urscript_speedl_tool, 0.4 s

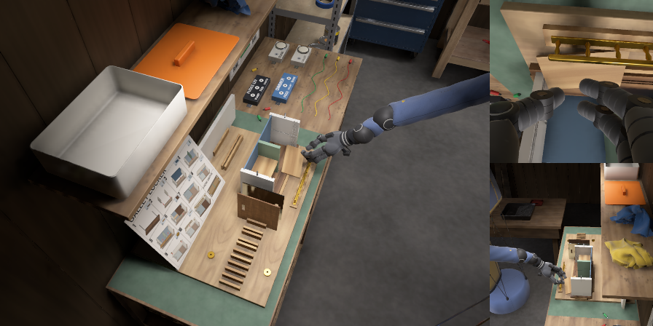R 261 1223 1003, -66 71 27, -38 0 -93, 16, tips 0 -20 177, 15 19 178, -15 19 178. Base. Camera 1332, -1 79 61, 100 1 0

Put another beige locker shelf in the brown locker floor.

speedl(in_tool([-0.056, 0.001, 0.054, 0.00, 0.00, 0.00]), a=5)
rq_move(228)
set_thumb([0.000, 0.000, 0.000])
set_index([0.000, 0.000, 0.000])
set_middle([0.000, 0.000, 0.000])
set_base([0.000, 0.000, 0.000])
